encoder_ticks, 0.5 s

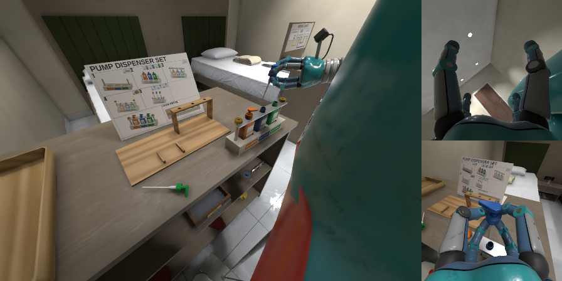R joints -38 26 42 110 114 -47 60, 267 -570 1037, 96 16 -21, -1 -75 -66, 19, tips 0 -17 122, 20 0 122, 0 15 122, -12 0 120. L joints 43 -10 4 118 -41 75 -114, 228 105 1460, -71 -41 57, -59 79 -17, 126, tips 0 73 123, 73 0 123, 0 -73 123, -73 0 123. Torso joints 577. Base. Head -52 41. Camera 128 -66 1179, 47 -59 -66, -78 -62 0
1614,2347,2531,3298,3343,1508,2735,19,0,-17,122,20,0,122,0,15,122,-12,0,120,2539,1937,2094,3393,1582,2901,755,126,0,73,123,73,0,123,0,-73,123,-73,0,123,577,0,0,2048,1460,2519

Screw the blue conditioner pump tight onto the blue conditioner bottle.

1571,2398,2510,3344,3256,1554,2802,4,0,-5,115,0,-5,112,-1,5,117,-6,-5,117,2539,1937,2094,3392,1581,2901,755,126,0,73,123,73,0,123,0,-73,123,-73,0,123,577,0,0,2048,1461,2518
